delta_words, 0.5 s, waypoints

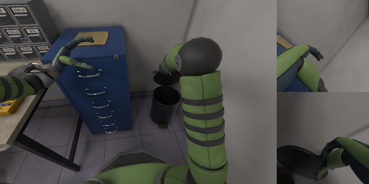R 247 544 732, 46 83 32, 1 -36 93, 47, tips 15 11 146, 23 73 144, 6 72 144. L -200 240 446, 99 -4 14, 15 42 -90, 118, tips 15 27 141, 23 -110 144, 6 -110 144. Camera 1128, 0 73 68, 100 0 0

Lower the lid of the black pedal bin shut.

R right 10 down 79 near 95 tipaway 13 cw 19 tipright 3 open 20t500491499i500510499m500508500 L right 0 tipaway 0
